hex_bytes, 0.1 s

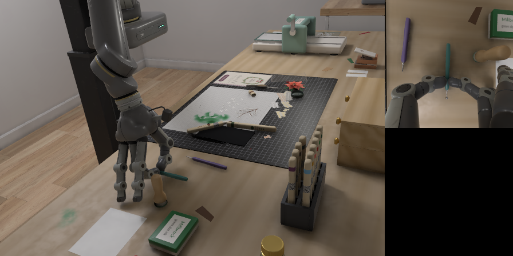R -139 501 720, 23 95 -21, -51 -7 -86, 2, tips 0 -17 158, 30 113 166, 0 8 160, -30 107 170. Camera 522, -5 47 88, 99 11 0

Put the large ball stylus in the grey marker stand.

83080D750800800800FFF8008008008007E9806800800800800800800
